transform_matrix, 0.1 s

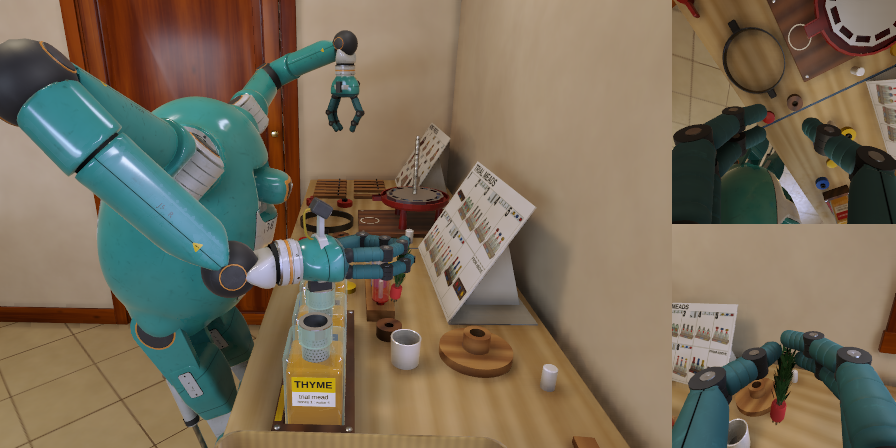R 404 -427 288, 94 34 0, 34 -94 1, 5, tips 0 -11 144, 12 5 144, -12 17 146. L 317 406 339, 1 0 -100, 86 -51 1, 32, tips 0 25 145, 12 -23 146, -12 -24 147. Base. Camera 333 -1045 544, -3 94 -34, 100 3 0
right matrix: 0.000 0.340 0.940 0.404 0.010 -0.940 0.340 -0.427 1.000 0.010 -0.004 0.288; gripper: 0.005; thumb: 0.000 -0.011 0.144; index: 0.012 0.005 0.144; middle: -0.012 0.017 0.146
left matrix: 0.507 0.862 0.007 0.317 0.862 -0.507 0.001 0.406 0.005 0.005 -1.000 0.339; gripper: 0.032; thumb: 0.000 0.025 0.145; index: 0.012 -0.023 0.146; middle: -0.012 -0.024 0.147
base: 0.000 0.000 0.000

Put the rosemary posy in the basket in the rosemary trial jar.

right matrix: -0.001 0.340 0.941 0.403 0.012 -0.940 0.340 -0.425 1.000 0.012 -0.004 0.290; gripper: 0.000; thumb: 0.000 0.003 0.137; index: 0.012 0.008 0.144; middle: -0.012 -0.008 0.135
left matrix: 0.507 0.862 0.009 0.315 0.862 -0.507 -0.001 0.408 0.003 0.008 -1.000 0.339; thumb: 0.000 0.024 0.145
base: -0.012 0.020 0.000
